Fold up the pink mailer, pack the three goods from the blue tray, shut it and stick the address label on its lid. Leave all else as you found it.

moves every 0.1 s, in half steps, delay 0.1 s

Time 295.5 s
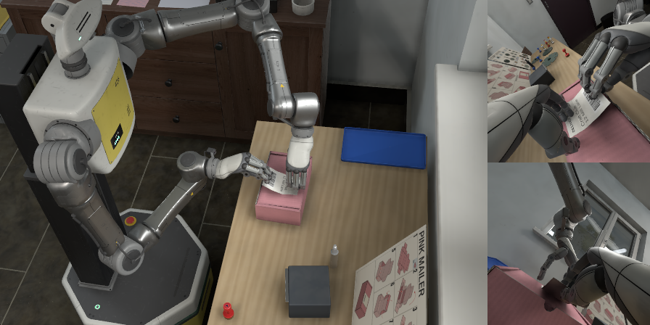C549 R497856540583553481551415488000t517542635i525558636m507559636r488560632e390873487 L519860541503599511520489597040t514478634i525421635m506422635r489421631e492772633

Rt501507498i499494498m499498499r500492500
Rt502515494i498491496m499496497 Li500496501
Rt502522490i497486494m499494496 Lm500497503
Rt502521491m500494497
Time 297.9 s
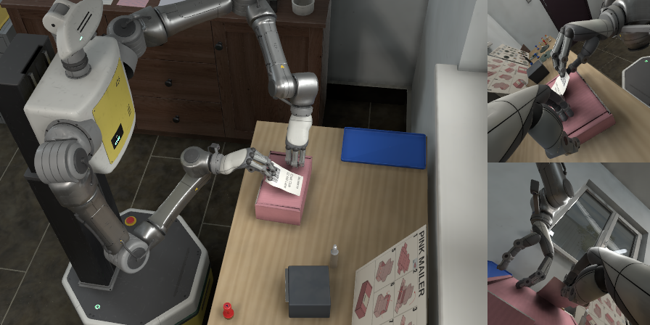C549 R501849539583553481551415488000t518545634i523556635m507557635r488552632e394872488 L520860563503599513520487597040t514478634i525422635m507421635r489421631e486770649

R505478497t499519492 Lm500497501
R507472496t499519492
R509468496t499519492 Li500497500
R512468497t499518492
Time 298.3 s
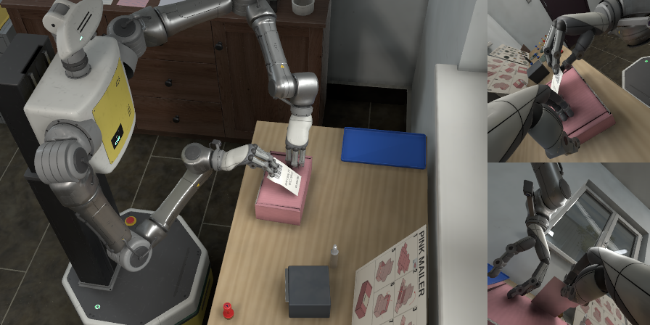C549 R503844539583553481551415488000t518545634i523556636m506557635r488552632e396872489 L520860563503599512520487597040t514478634i525422636m507421635r489421631e486770649

R514468497500502500500t499518492 L498504500
R521472495500504500500t498518492e531492511 L500480500
R528478496500506500500t498519492i499487495e536490513 L502450498
R520486498500506500500t498519492 L509416486i500501500m499500500
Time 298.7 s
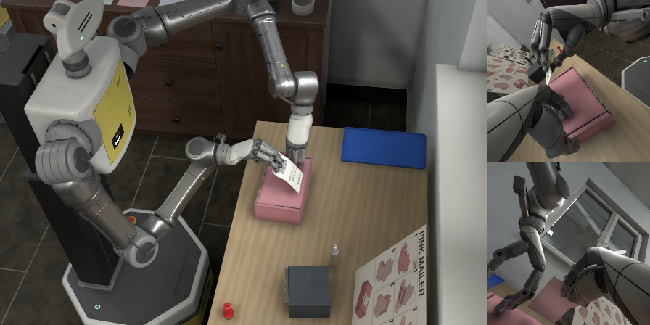C549 R508839538582553479551415487000t518544634i523556635m506556635r488552632e402870492 L520856564503599513519487597043t514478634i525419636m507419636r489421631e486767650

Rt498519493 L514404479m500502500
R497498497t498519492i498488495 L509434484
Rt498519492 L503474493
Rt497519492
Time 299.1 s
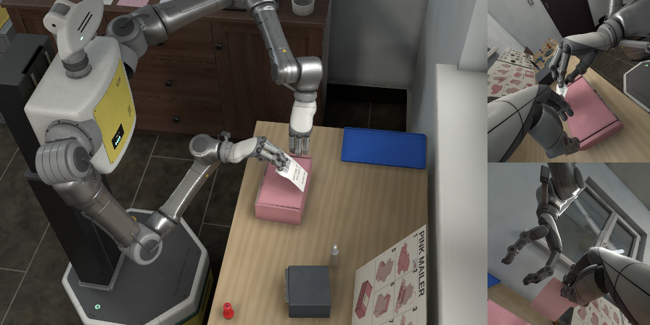C549 R509838538582553477551415486000t518544634i525555636m506556635r488552632e403870493 L522843561503599514520486597041t514478634i525420636m507420636r489421631e486762649

Rt497519492i497489495
Rt497519492
Rt497519493
R496498499t497519493
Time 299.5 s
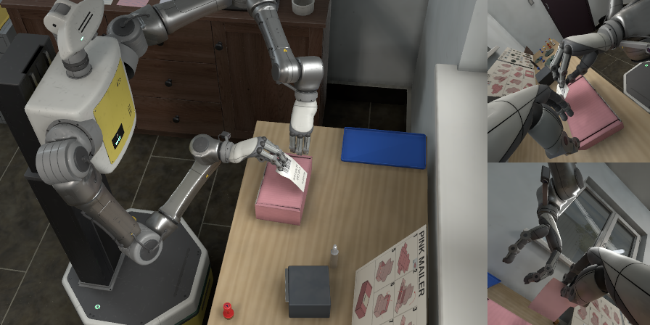C549 R509838538582553477551415486000t518544634i526555635m506557635r488552632e403870493 L522843561503599514519486597041t514478634i525420636m507421636r489421631e486762649

R493498497t497519493
Rt497519492
Rt497519492
R498498498t497519492
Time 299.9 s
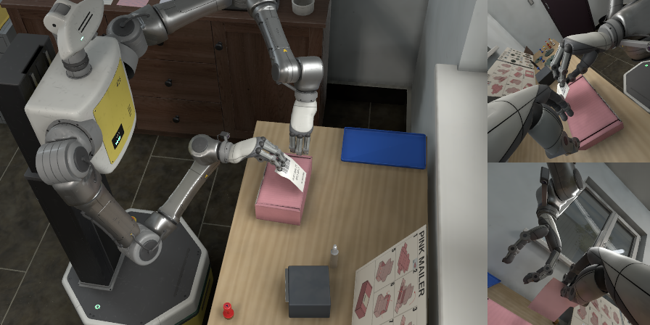C549 R508838538582553477551415486000t518544634i526555635m506557635r488552632e402870493 L522843561503599514519486597041t514478634i525420636m507421636r489421631e486762649

Rt497519492
R498504500t497519492
R498514500t497519492
R498524500t496519492m500493496
R498528500500502500500t496519492
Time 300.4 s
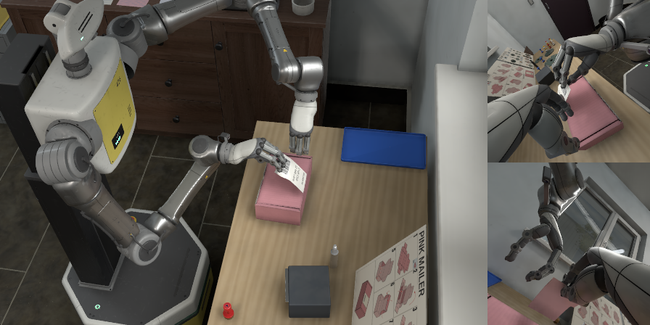C549 R508841538582553477551415486000t518544634i526555635m506557635r488552632e401870492 L522843561503599514519486597041t514478634i525420636m507421636r489421631e486762649

R494526501t496519492
R488522503t496519492
R482520502t496519492
R480520502t496518492
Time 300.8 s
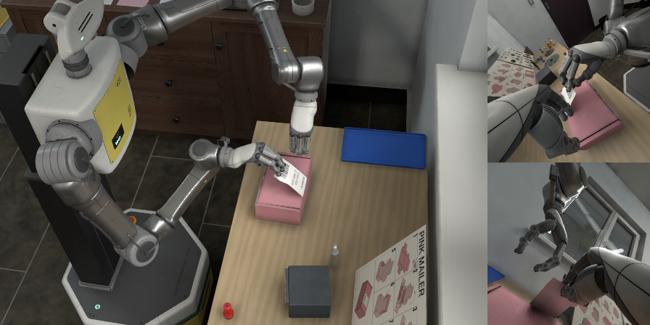C549 R507846539582553477551415486000t518544634i526555635m506557635r488552632e399871492 L522843561503599514519486597041t514478634i525420636m507421636r489421631e486762649

R480520502t496518492m500494497 L493502485
R482520502t496519492 L487508458e515502466
R482522502t496519492 L486510446e517500457
R484522502t496519492 L490506465e512502471
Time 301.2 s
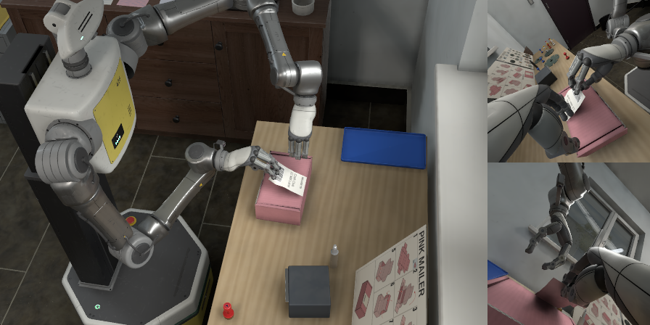C549 R503851540581553476551415486000t518544634i526555635m507557635r488552632e395872491 L521844555503599514519486597041t514478634i525420636m507421636r489421631e488762644

R486522501t496519492 Le504504491
R486522503t496519492
R490520502t496519492
R494510499t496519492
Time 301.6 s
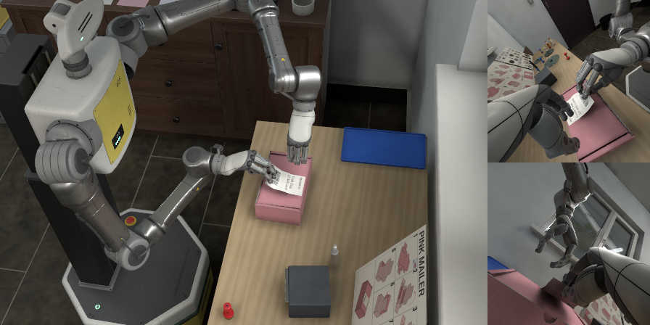C549 R501855540581553476551415486000t518544634i526555635m507557635r488552632e393873490 L520845554503599514519486597041t514478634i525420636m507421636r489421631e488762643

R498502498t496519493
Rt496519493
Rt496519493
Rt496518492
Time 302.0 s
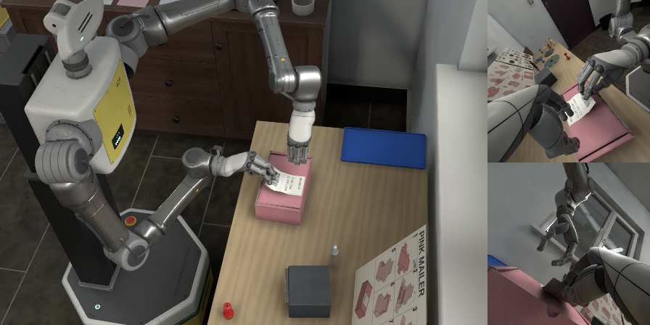C549 R501856540581553476551415486000t518544634i526555635m507557635r488552632e392873490 L520845554503599514519486597041t514478634i525420636m507421636r489421631e488762643

Rt496518492
Rt496518493 L497496497
Rt496518493
Rt496518493
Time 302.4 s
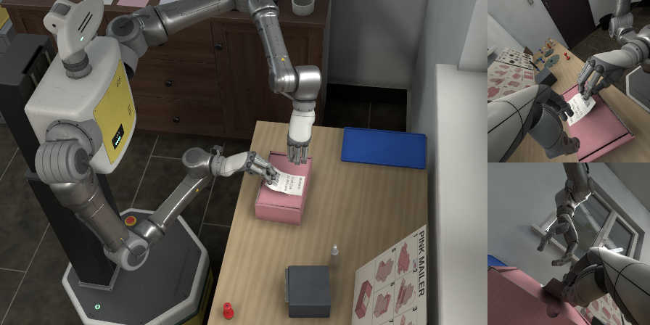C549 R501856540581553477551415486000t517544634i526555635m507557635r488552632e392873490 L520845553503599514519486597041t514478634i525420636m507421636r489421631e488761643

Rt496519493
Rt496518493
Rt496518493 L497500497
Rt496518493 L491516469
Rt496518493 L485534440
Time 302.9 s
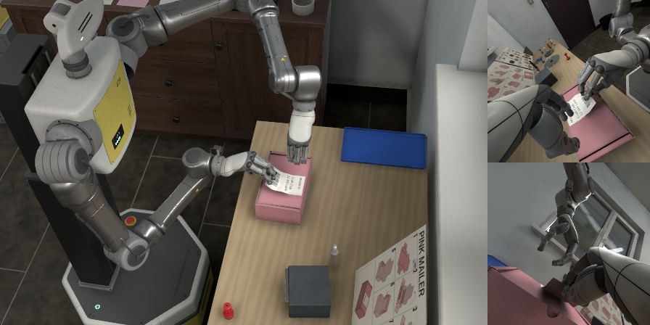C549 R501856540581553477551415486000t517544634i526555635m507557635r488552632e392873490 L520845553503599514519486597041t514478634i525420636m507421636r489421631e489762641

Rt496518493 L485550440
Rt496518493 L489554461
Rt496518493 L493548485
Rt496518493 L495536495e505524487
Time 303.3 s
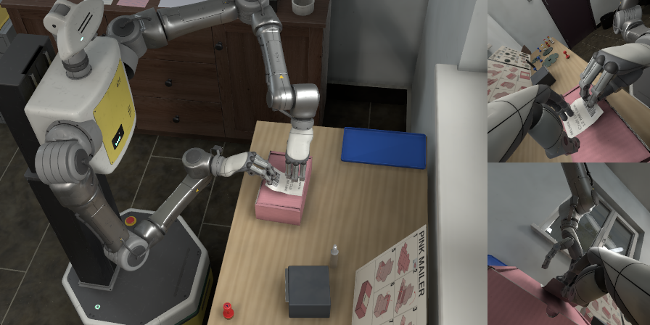C549 R501856540581553477551415486000t517544634i526555635m507557635r488552632e392873490 L518856543502599514520486597041t514478634i525420636m507421636r489421631e492769633

Rt495518493m499493497 L498528500e503518493
Rt495518493 L498524500e503518493
Rt495519492i496488495m499494497 L496518501e501510496
Rt496519492 L497518503m500499500
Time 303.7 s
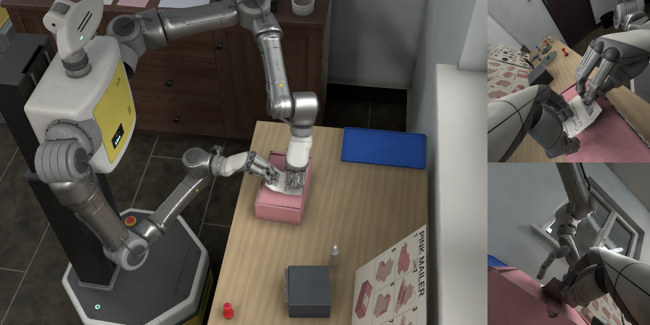C549 R500856540581553477551415486000t517544634i526555635m507556635r488552632e392872490 L518860542503599513519487597039t514478634i525423634m507422635r489421631e492771633

Rt495519492
Rt495519492 Li500495501
Rt495519493 Li501495502m499497501
Rt495519493 Li501494502m499496501
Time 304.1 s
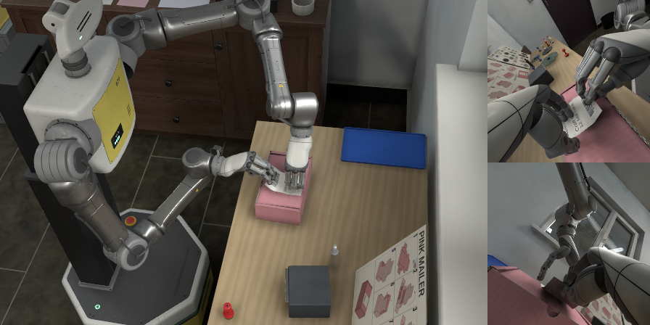C549 R501856540581553477551415486000t517544634i524555635m506556635r488552632e392872490 L518860542503599512519488597038t514478634i525424634m507423635r489421631e492771633

Rt495519493 Li501493502
Rt495519492
Rt496515494i499490496m500495497 Li500492502
Rt498506498i500496499m500498499 L497516505m501496501
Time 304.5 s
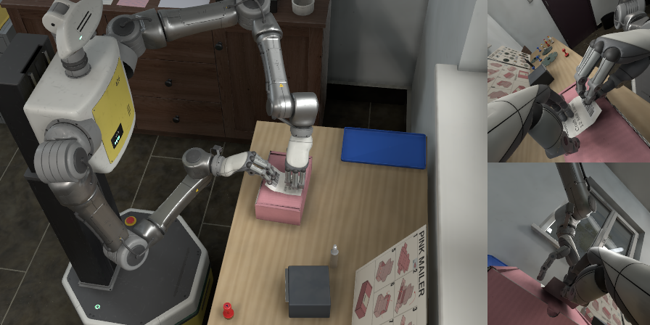C549 R501856540581553477551415486000t517544634i524555635m506556635r488552632e393872490 L518860542503599512519488597039t514478634i525424635m506422635r489421631e492771633

Rt500499500i499500500m500501500 Li500491502
Ri499501500r500501500
Rm500501500r500502500 Li501490502
Rt500500499i500502500m500502500
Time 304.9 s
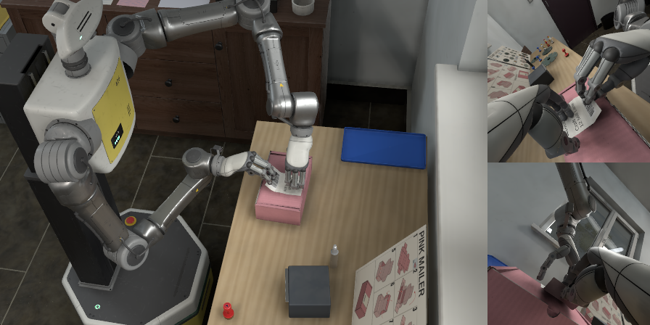C549 R501856540581553477551415486000t517541635i524556636m506557635r488552632e393872490 L518860542503599512519488597040t514478634i525423635m506420635r489421631e492771633

Rt500499499i500503500m500503500r500503500 Li500490502
Rt499496499i500508500m500506500r500508500
Rt499493499i500511500m500509500r500510500 Li500489501
Rt499490499i501512500m500510500r500514500
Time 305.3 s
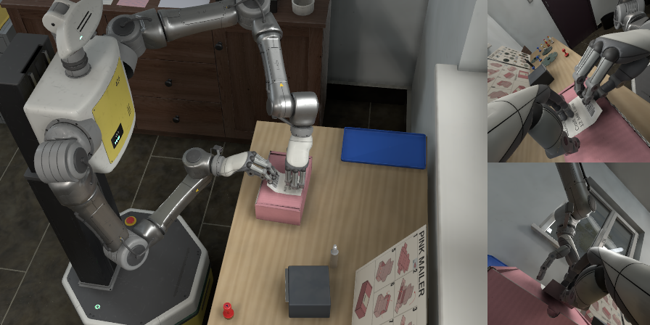C549 R501856540581553477551415486007t516537635i524559635m506560635r488556631e393872490 L518860542503599512520488597040t514478634i525423636m507420635r489421631e492771633

Rt499492499r500509500 Li500488501m500498502
Rt499495499r500507500 Lm500499502
hold
hold
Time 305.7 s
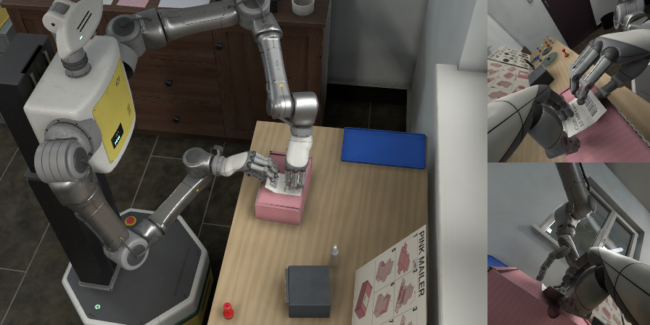C549 R501856540582553477551415486028t515526634i525571635m506570635r488570631e393872490 L518860542503599512520488597041t514478634i525422635m507420635r489421631e492771633

Rt500501500 Li500488501
R496498499500500500500t500503500 Lm500499502
hold
Rt501504500
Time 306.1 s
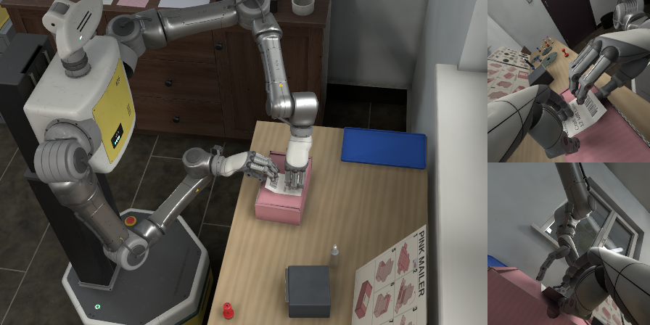C549 R501856540582553476551415486028t515526634i525571636m506570635r488571631e393872490 L518860542503599512520488597041t514478634i524421635m507420635r489421631e492771633

R496500499t501504500
R492502500 Li501489501
R490502500t501503500
R490500500
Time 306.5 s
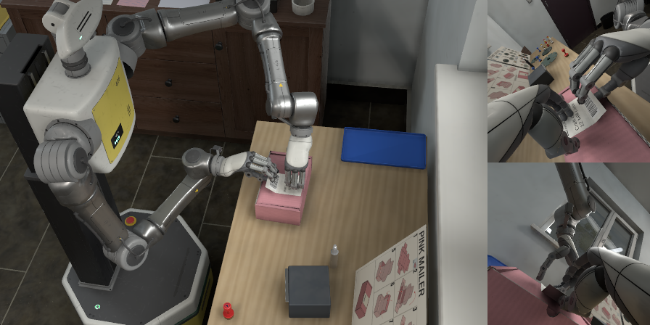C549 R500856540582553476551415486026t515529634i525571636m506570635r488571631e392872490 L518860542503599512520488597041t514478634i524421635m507421635r489421631e492771633

R488498501
R486496503
R486496503t501503499
R486494503
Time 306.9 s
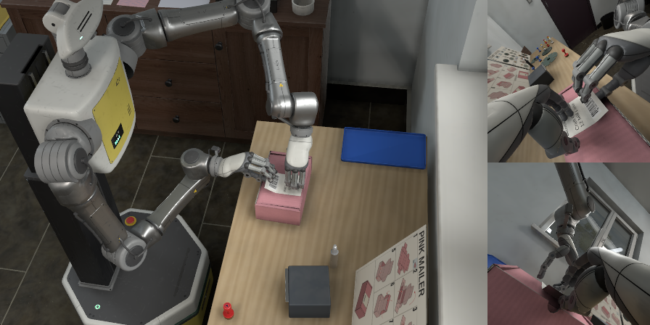C549 R499857540582553476551415486025t515529635i525571636m506570635r488571631e391872490 L518860542503599512520488597041t514478634i525420635m507421635r489421631e492771633

R488494503
R490494502
hold
Li501491501
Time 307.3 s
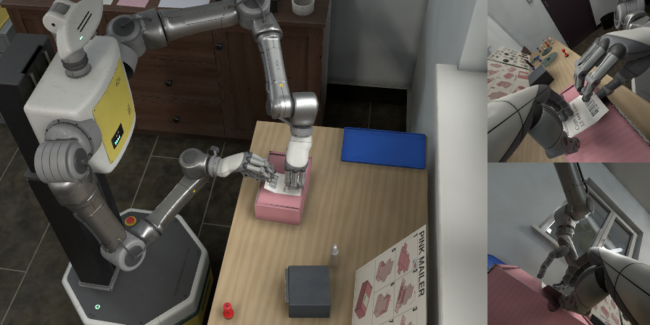C549 R498857541582553476551415486024t515530634i525571636m506570635r488571631e390872490 L518860542503599512520488597041t514478634i525420635m507421635r489421631e492771633

Rt500501500
R496498499 Lm499497501
R492498500 Li501492501
R488496503t500499500
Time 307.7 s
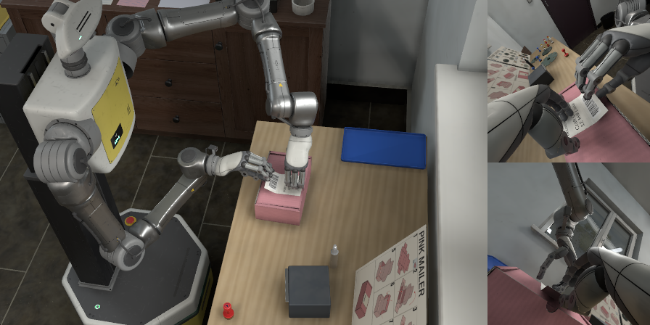C549 R497856541582553477551415486023t515531634i525571636m506570635r488571631e389873490 L518860542503599512520488597041t514478634i525419635m507421635r489421631e492771633

R486494503
R484494503 Li501493501
R478494503
R474496504e489506498
